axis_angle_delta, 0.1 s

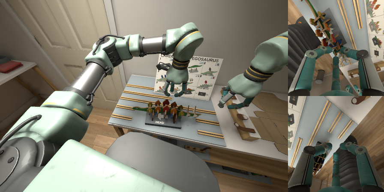R 473 -225 237, 0 0 -100, -98 -22 0, 24, tips 0 -20 146, 17 10 146, -17 10 146. L 461 10 236, 0 -3 -100, 97 23 0, 24, tips 0 21 146, 18 -10 147, -17 -10 146. Base. Camera 100 26 585, 62 23 -75, 35 -94 0

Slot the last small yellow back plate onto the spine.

right position: 0.0 0.0 0.0; gripper: 2.4; thumb: 0.0 0.0 0.0; index: 0.0 0.0 0.0; middle: 0.0 0.0 0.0
left position: -0.6 3.7 2.5; rotation: 0.54 0.84 -0.05 0.4; gripper: 2.5; thumb: 0.0 0.0 0.0; index: 0.0 0.0 -0.1; middle: 0.0 0.0 0.0
base: 0.0 0.0 0.0
